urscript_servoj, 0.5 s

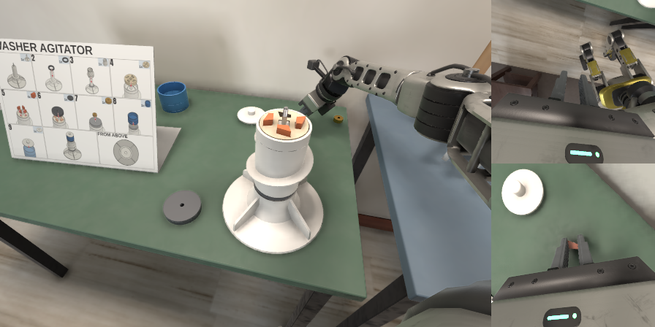R joints 73 42 -88 34 -67 49 -43, 646 -425 27, 48 21 -85, 40 -92 0, 17. L joints 140 58 -97 128 -47 101 38, 260 200 339, 0 0 -100, -57 -82 0, 23. Torso joints 293. Base. Head -22 46. Camera 115 -30 468, 65 -26 -72, -37 -93 0
servoj([1.2781, 0.7401, -1.5346, 0.5963, -1.1766, 0.8541, -0.7456]) # right
rq_move(215) # right
servoj([2.4386, 1.0112, -1.6893, 2.2410, -0.8231, 1.7637, 0.6685]) # left
rq_move(201) # left
set_torso([0.293])
set_base([0.000, 0.000, 0.0000])
set_head([-0.3802, 0.8005])

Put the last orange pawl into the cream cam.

servoj([1.3677, 0.8661, -1.6057, 0.8645, -1.2855, 0.8338, -0.4969]) # right
rq_move(223) # right
